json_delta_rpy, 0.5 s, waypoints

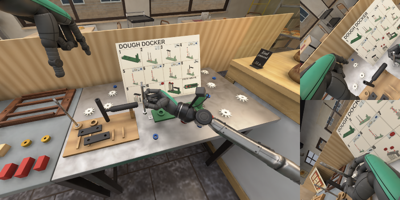R 500 96 130, -26 97 1, 97 26 -1, 0, tips 18 36 106, 21 53 107, 7 45 62, -10 43 56, -22 41 51. L 448 237 306, 0 -1 -100, -100 -4 0, 72, tips 15 12 123, 16 -106 124, 6 -43 74, -10 -40 66, -21 -39 60. Base. Head 8 28. Camera 211 13 412, 71 12 -69, 13 -99 -4

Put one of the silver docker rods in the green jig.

{"right": {"position": {"x": -0.1, "y": 0.0, "z": 0.1}, "thumb": {"thumb_x": 1.0, "thumb_y": 5.2, "thumb_z": -2.0}, "index": {"index_x": -0.1, "index_y": -5.7, "index_z": -4.1}, "middle": {"middle_x": 0.0, "middle_y": 0.0, "middle_z": -0.1}, "ring": {"ring_x": -0.1, "ring_y": 0.3, "ring_z": -0.3}, "little": {"little_x": 0.4, "little_y": 0.0, "little_z": 0.0}}, "left": {"position": {"x": 23.1, "y": -71.1, "z": -21.7}, "rotation": {"roll": 0.0, "pitch": 0.1, "yaw": -3.4}, "grip": 0.45, "thumb": {"thumb_x": 0.1, "thumb_y": -20.4, "thumb_z": 1.8}, "index": {"index_x": -0.8, "index_y": 19.6, "index_z": 2.1}, "middle": {"middle_x": -0.4, "middle_y": -0.5, "middle_z": -0.6}, "ring": {"ring_x": -0.1, "ring_y": -0.1, "ring_z": -0.2}, "little": {"little_x": 0.3, "little_y": 0.1, "little_z": -0.1}}}
